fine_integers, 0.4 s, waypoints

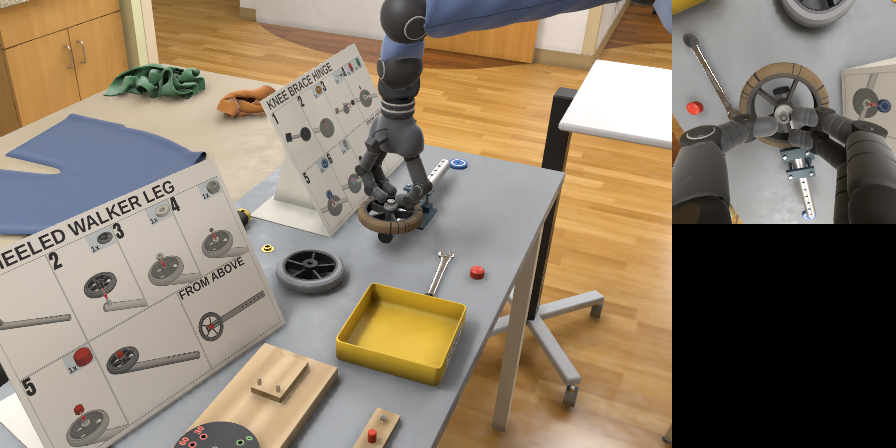R 797 -262 919, -1 0 -100, 100 -6 -1, 14, tips 0 -19 158, 15 18 161, -15 17 160. Base. Camera 116 740 1585, 55 -66 -51, -77 -64 1
79701,-26199,91896,-22816,-21505,53,1377,0,-1896,15826,1517,1765,16062,-1517,1696,15974,0,0,0

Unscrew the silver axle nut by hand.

79710,-26224,91914,-22804,-21489,49,645,0,-1396,15826,1517,1165,15962,-1517,1196,15974,-70,2,0
